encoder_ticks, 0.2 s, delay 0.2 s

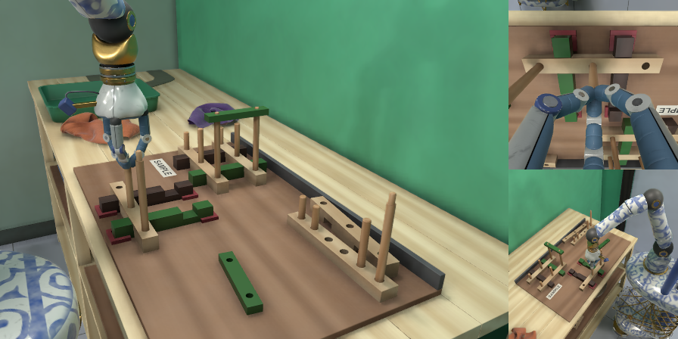R joints -24 18 20 112 -8 52 -12, 366 271 138, 1 1 -100, 49 87 1, 0, tips 0 -5 146, 7 5 147, -6 5 147. Torso joints 489. Base. Camera 195 -541 472, 44 81 -40, 88 -47 2
1774,2250,2280,3318,1958,2635,1911,0,0,-5,146,7,5,147,-6,5,147,489,0,0,2048

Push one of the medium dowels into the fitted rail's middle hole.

1774,2252,2281,3318,1960,2637,1910,15,0,12,136,-15,-8,131,16,-9,131,488,0,0,2048
